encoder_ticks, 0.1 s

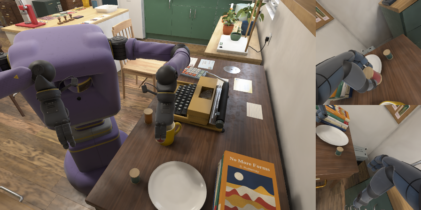R joints 111 21 -81 111 63 -98 87, 534 -35 942, 0 0 -100, 100 0 0, 83, tips 17 -11 104, 26 92 107, 7 92 107. L joints 103 56 -81 102 78 -63 23, 618 258 897, 0 -1 -100, -90 43 0, 28, tips 17 -17 105, 26 -61 106, 7 -61 106. Torso joints 185. Camera 1016 72 1372, -72 32 -62, 41 91 0
3309,2282,1129,3316,2760,932,3033,83,17,-11,104,26,92,107,7,92,107,3224,2689,1122,3204,2937,1334,2304,28,17,-17,105,26,-61,106,7,-61,106,185

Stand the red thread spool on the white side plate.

3309,2282,1129,3316,2760,932,3033,83,17,-11,104,26,92,107,7,92,107,3220,2610,1125,3033,2956,1351,2219,14,18,-28,104,26,-53,104,7,-57,105,186
